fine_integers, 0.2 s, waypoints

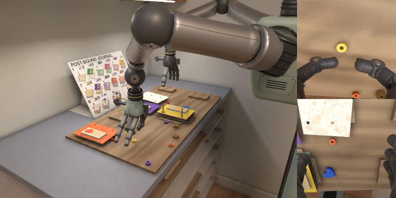R 579 -183 993, 0 0 -100, 2 -100 0, 122, tips 0 -71 145, 23 69 147, 0 69 147, -23 69 146. L 494 285 912, 0 -1 -100, 3 -100 1, 23, tips 0 21 128, 23 -102 129, 0 -19 130, -23 -102 129. Base. Camera 49 948 1373, 47 -80 -37, -86 -51 1
57903,-18256,99257,31389,375,-16,12169,0,-7056,14533,2303,6925,14670,0,6883,14699,-2303,6923,14641,49442,28464,91220,31296,445,-53,2277,0,2105,12848,2303,-10236,12903,0,-1941,13033,-2303,-10232,12931,0,0,0

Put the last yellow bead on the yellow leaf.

57895,-18278,99235,31386,377,-16,12118,0,-7043,14541,2303,6933,14663,0,6873,14707,-2303,6914,14649,49453,30137,90869,31381,-153,-25,2264,0,2155,12857,2303,-10244,12895,0,-1885,13037,-2303,-10205,12938,-5,2,0
